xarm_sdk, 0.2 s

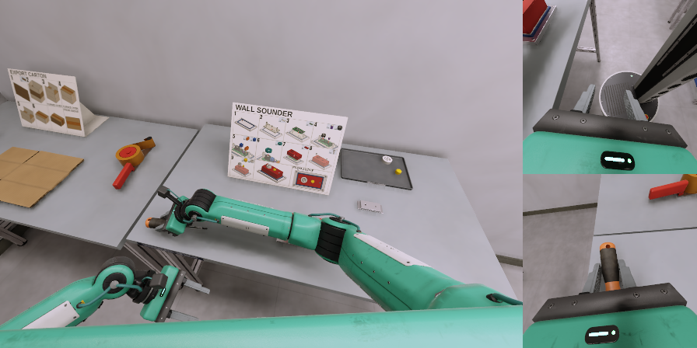R 483 313 51, 10 77 -63, 99 -13 0, 32. L 243 154 58, -17 -74 -65, -95 31 -10, 55. Base. Head -2 49. Camera 132 0 684, 66 -3 -75, -4 -100 0
right.set_servo_cartesian([482.6, 312.9, 51.3, -180.0, -51.0, 82.6])
right.set_gripper_position(251)
left.set_servo_cartesian([242.6, 153.9, 58.0, -171.3, -48.9, -114.7])
left.set_gripper_position(423)
base.move(0.0, 0.0, 0.0)
head.move(-2.3, 48.6)

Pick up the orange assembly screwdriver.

right.set_servo_cartesian([483.6, 292.6, 89.3, -174.1, -55.1, 79.9])
right.set_gripper_position(174)
left.set_servo_cartesian([278.9, 190.8, 81.2, -164.3, -47.3, -122.4])
base.move(0.0, 0.1, 0.0)
head.move(-2.4, 48.6)
